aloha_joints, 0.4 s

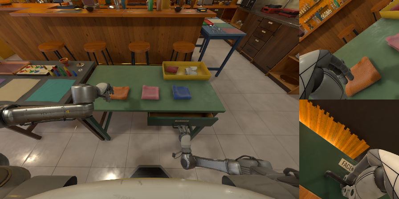R joints 13 38 -84 68 -93 -93 150, 463 -235 684, 96 1 -30, 30 0 96, 0, tips 18 46 133, 25 55 136, 5 52 133, -11 56 130. L joints 44 73 -69 137 15 -71 89, 560 254 933, 18 -1 -98, -98 1 -18, 42, tips 14 -22 134, 25 -79 135, 7 -80 135, -11 -80 131. Torso joints 721. Base. Head 0 50. Camera 133 1 1415, 64 0 -77, 0 -100 0
[0.765, 1.277, -1.203, 2.399, 0.267, -1.232, 1.545, 0.40, 0.014, -0.022, 0.134, 0.025, -0.079, 0.135, 0.007, -0.080, 0.135, -0.011, -0.080, 0.131, 0.224, 0.670, -1.464, 1.191, -1.628, -1.618, 2.613, 0.00, 0.018, 0.046, 0.133, 0.025, 0.055, 0.136, 0.005, 0.052, 0.133, -0.011, 0.056, 0.130, 0.721, 0.000, 0.000, 0.000, -0.002, 0.871]

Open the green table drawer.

[0.765, 1.277, -1.203, 2.401, 0.266, -1.232, 1.546, 0.41, 0.014, -0.022, 0.134, 0.025, -0.080, 0.135, 0.007, -0.079, 0.135, -0.011, -0.080, 0.131, 0.173, 0.687, -1.476, 1.236, -1.662, -1.663, 2.585, 0.00, 0.022, 0.081, 0.113, 0.019, 0.031, 0.123, 0.005, 0.045, 0.129, -0.012, 0.052, 0.129, 0.721, 0.000, 0.000, 0.000, -0.001, 0.871]
